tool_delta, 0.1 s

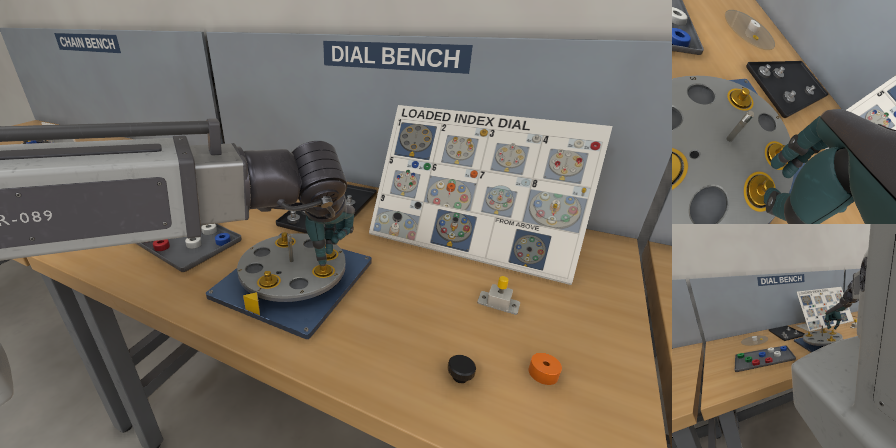R -34 411 617, 0 100 0, 9 0 100, 19, tips 15 30 122, 24 65 123, 7 65 123, -9 31 78, -18 32 70. Base. Camera 494, -1 50 87, 100 3 0

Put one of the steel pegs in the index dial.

R504544486500501497503t500498500i500501499m500501500r500500500l501500500 B500500500
